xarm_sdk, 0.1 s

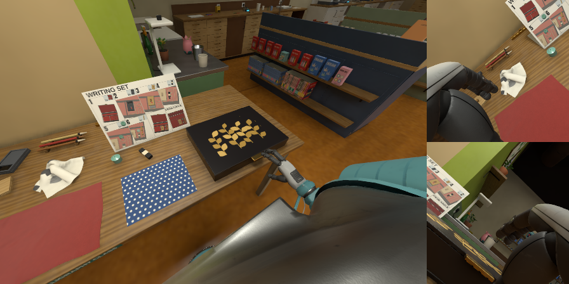R 276 -400 884, 79 0 -61, 61 0 79, 92, tips 15 -7 124, 21 100 125, 4 101 125. L 347 362 1171, 0 0 -100, -100 0 0, 96, tips 15 12 123, 21 -106 124, 5 -107 126. Base. Head -32 49. Camera 124 -41 1392, 56 -35 -75, -52 -85 0
right.set_servo_cartesian([276.0, -400.3, 884.3, 127.8, -0.1, 89.8])
right.set_gripper_position(815)
right.move_thumb(15.2, -6.9, 124.2)
right.move_index(21.1, 99.6, 125.5)
right.move_middle(4.1, 100.7, 125.3)
left.set_servo_cartesian([347.3, 361.7, 1170.6, -180.0, 0.0, -90.0])
left.set_gripper_position(850)
left.move_thumb(15.2, 12.0, 123.1)
left.move_index(21.2, -105.7, 124.2)
left.move_middle(4.5, -106.7, 125.6)
base.move(0.0, 0.0, 0.0)
head.move(-31.6, 48.7)

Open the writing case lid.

right.set_servo_cartesian([284.3, -402.0, 879.3, 127.9, -0.1, 89.8])
right.set_gripper_position(635)
right.move_thumb(15.2, 5.1, 124.2)
right.move_index(21.1, 87.7, 125.5)
right.move_middle(4.1, 88.7, 125.3)
left.set_servo_cartesian([347.4, 361.6, 1170.6, -180.0, 0.0, -90.0])
left.move_middle(4.4, -106.8, 125.6)
base.move(-0.1, -0.1, 0.0)
